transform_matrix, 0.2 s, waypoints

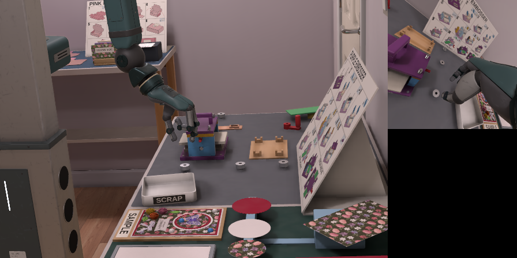R -49 -445 91, -1 -4 -100, -27 -96 4, 21, tips 15 22 124, 15 72 125, 7 44 75. Base. Camera -1553 -800 591, 93 20 -30, 19 -98 -8
matrix: 0.962 -0.272 -0.010 -0.049 -0.272 -0.961 -0.042 -0.445 0.001 0.043 -0.999 0.091; gripper: 0.021; thumb: 0.015 0.022 0.124; index: 0.015 0.072 0.125; middle: 0.007 0.044 0.075
base: 0.000 0.000 0.000

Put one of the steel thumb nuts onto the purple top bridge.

matrix: 0.963 -0.270 -0.011 -0.050 -0.270 -0.962 -0.044 -0.445 0.002 0.045 -0.999 0.058; thumb: 0.016 0.021 0.124
